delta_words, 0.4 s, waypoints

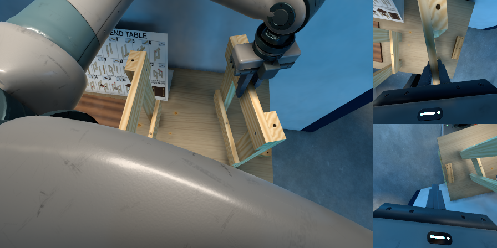R 511 374 185, 1 100 2, -85 0 52, 0. L 164 449 280, 0 100 2, 99 -1 17, 19. Base. Head 22 68. Camera 887, 0 93 37, 100 0 0

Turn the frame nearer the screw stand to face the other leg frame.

R right 14 up 14 near 12 tipnear 1 open 1 L left 6 down 2 near 74 cw 16 close 18 B500500500 E500500
